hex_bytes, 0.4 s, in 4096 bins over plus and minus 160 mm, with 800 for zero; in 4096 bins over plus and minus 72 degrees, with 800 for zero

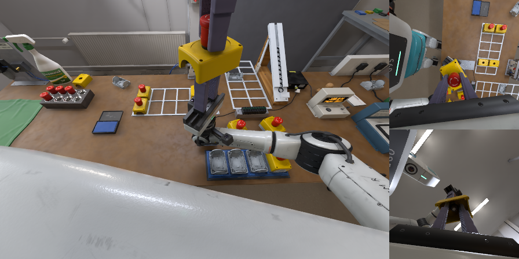R 27 118 224, 0 -100 1, 55 1 84, 31. L 26 86 226, 0 100 -1, -26 1 97, 35. Base. Head 13 57. Camera 547, 0 84 54, 100 0 0

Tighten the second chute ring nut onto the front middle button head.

800800800800800800C128027FC6E98027FE6F6CD3800800800800800
